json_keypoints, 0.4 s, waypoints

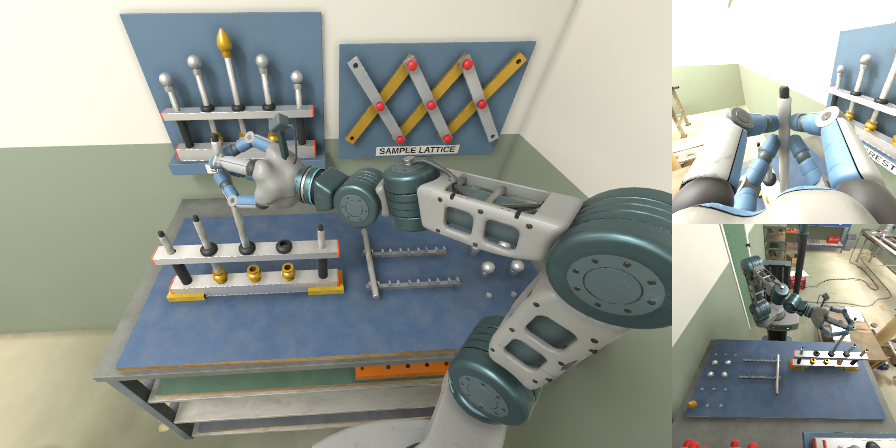R 497 323 392, 48 87 -7, 60 -38 -70, 20, tips 0 -19 157, 20 0 157, 0 20 157, -19 0 157. Base. Head -4 43. Camera 23 158 683, 73 -5 -68, -6 -100 0
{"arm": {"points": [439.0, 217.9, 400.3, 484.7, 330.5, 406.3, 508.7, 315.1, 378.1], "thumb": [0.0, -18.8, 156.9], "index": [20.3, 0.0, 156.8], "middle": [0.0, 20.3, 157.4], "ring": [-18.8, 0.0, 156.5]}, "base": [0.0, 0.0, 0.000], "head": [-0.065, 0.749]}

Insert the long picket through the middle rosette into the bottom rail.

{"arm": {"points": [440.1, 217.8, 347.7, 490.2, 327.5, 348.4, 505.2, 317.8, 330.3], "thumb": [1.0, 6.3, 142.7], "index": [-18.7, 1.0, 128.8], "middle": [3.0, -19.7, 128.4], "ring": [16.2, 1.0, 131.5]}}
